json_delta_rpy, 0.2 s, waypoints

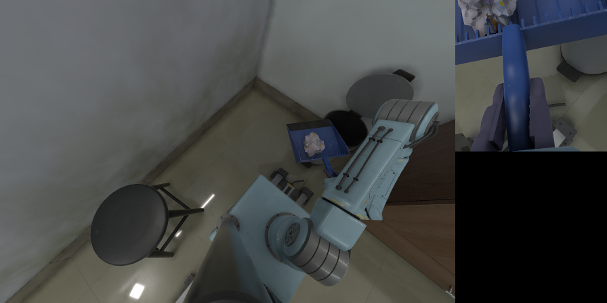R 433 -22 404, 54 64 -54, 77 -64 0, 21. Camera -18 222 1096, 27 24 -93, 67 -74 0

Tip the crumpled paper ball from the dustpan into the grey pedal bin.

{"arm": {"position": {"x": 7.5, "y": -45.6, "z": 16.0}, "rotation": {"roll": 0.3, "pitch": 0.4, "yaw": -8.8}, "grip": 0.00}}
